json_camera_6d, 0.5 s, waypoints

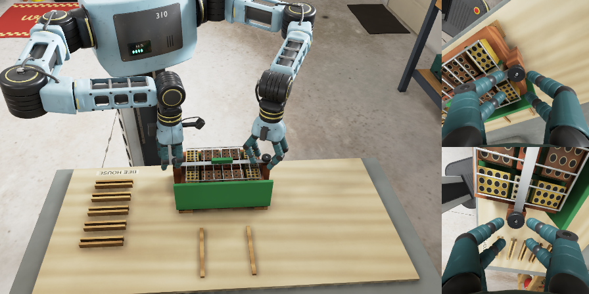R -141 32 987, -10 75 65, 28 65 -71, 32, tips 19 -24 131, 19 24 131, -19 24 131, -19 -24 131. L 118 32 990, -5 80 60, 90 30 -32, 32, tips 19 24 131, 19 -24 131, -19 -24 131, -19 23 131. Base. Camera 1681, 0 -74 -67
{"right": {"position": [-0.141, 0.032, 0.987], "rotation": [0.956, -0.112, 0.271, 0.277, 0.649, -0.709], "gripper": 0.032, "thumb": [0.019, -0.024, 0.131], "index": [0.019, 0.024, 0.131], "middle": [-0.019, 0.024, 0.131], "ring": [-0.019, -0.024, 0.131]}, "left": {"position": [0.118, 0.032, 0.990], "rotation": [0.432, -0.527, 0.732, 0.900, 0.297, -0.318], "gripper": 0.032, "thumb": [0.019, 0.024, 0.131], "index": [0.019, -0.024, 0.131], "middle": [-0.019, -0.024, 0.131], "ring": [-0.019, 0.023, 0.131]}, "base": [0.000, 0.000, 0.000]}

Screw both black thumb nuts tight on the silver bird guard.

{"right": {"position": [-0.125, 0.042, 0.979], "rotation": [0.139, -0.587, 0.798, 0.990, 0.096, -0.102], "gripper": 0.031, "thumb": [0.019, -0.024, 0.131], "index": [0.019, 0.024, 0.131], "middle": [-0.019, 0.023, 0.131], "ring": [-0.019, -0.023, 0.131]}, "left": {"position": [0.139, 0.031, 0.993], "rotation": [-0.647, -0.436, 0.625, 0.760, -0.437, 0.481], "gripper": 0.033, "thumb": [0.019, 0.024, 0.131], "index": [0.019, -0.025, 0.132], "middle": [-0.019, -0.024, 0.131], "ring": [-0.019, 0.022, 0.130]}, "base": [0.000, 0.000, 0.000]}
